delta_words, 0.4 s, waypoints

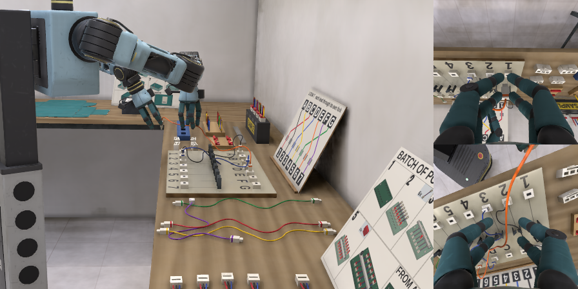R -84 359 1783, 4 100 -1, 24 0 97, 40, tips 19 -28 131, 19 28 131, -19 28 131, -19 -28 131. L -214 374 1842, 48 87 4, -8 0 100, 3, tips 18 10 132, 19 -10 131, -19 -13 132, -19 13 132. Base. Camera 509, 1 24 97, 100 -3 0

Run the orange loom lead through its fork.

R down 1 tipaway 0 close 5t500507500i500496501m500497501r500504501 L right 0 close 1t500500500i500500500m500538475r500463475 B500500500
